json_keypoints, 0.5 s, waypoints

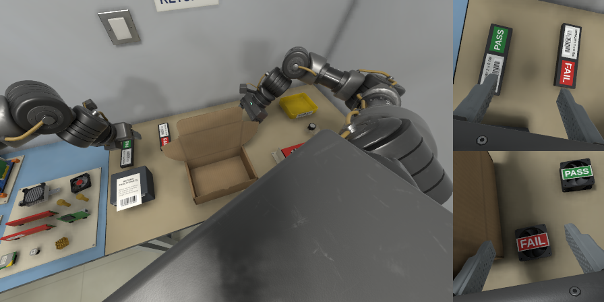R 440 -357 116, 20 60 -78, 95 -31 0, 84. L 607 9 151, 45 -23 -86, -40 -91 3, 72. Base. Head -38 57. Camera 106 -44 627, 43 -34 -84, -61 -79 0
{"right": {"points": [416.2, -428.8, 209.5, 390.5, -340.9, 116.1, 489.2, -373.6, 116.1]}, "left": {"points": [553.2, 36.0, 254.3, 588.8, -33.1, 151.9, 625.9, 51.0, 149.3]}, "base": [0.0, 0.0, 0.000], "head": [-0.661, 0.989]}

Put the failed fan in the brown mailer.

{"right": {"points": [416.7, -427.4, 204.9, 390.9, -339.7, 111.4, 489.6, -372.4, 111.2]}, "left": {"points": [600.4, -91.9, 218.2, 631.1, -153.5, 109.7, 664.6, -67.9, 109.5]}, "base": [-0.1, 0.0, 0.000], "head": [-0.660, 0.989]}
